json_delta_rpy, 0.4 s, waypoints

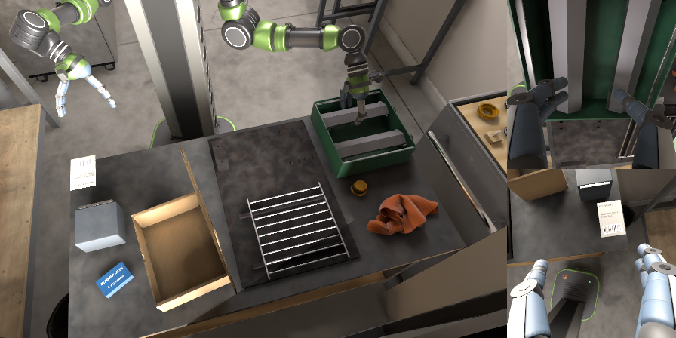R 373 -142 219, 48 13 -87, 26 -97 0, 126, tips 0 -75 146, 12 74 147, -12 74 147. L 288 673 144, 8 10 -99, 95 29 11, 67, tips 0 42 145, 12 -42 146, -12 -42 146. Base. Camera 1009 386 982, -50 -2 -86, -5 100 0

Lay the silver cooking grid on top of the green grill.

{"right": {"position": {"x": 0.0, "y": -0.3, "z": 0.0}}, "left": {"position": {"x": 146.8, "y": -80.1, "z": 6.5}, "rotation": {"roll": 10.0, "pitch": -13.5, "yaw": -1.2}, "grip": 0.52, "thumb": {"thumb_x": 0.0, "thumb_y": -0.3, "thumb_z": 0.0}, "index": {"index_x": 0.0, "index_y": 1.0, "index_z": 0.0}, "middle": {"middle_x": 0.0, "middle_y": 1.0, "middle_z": 0.0}}, "base": {"forward": 0.2, "left": 0.0, "turn_left": 0.0}}
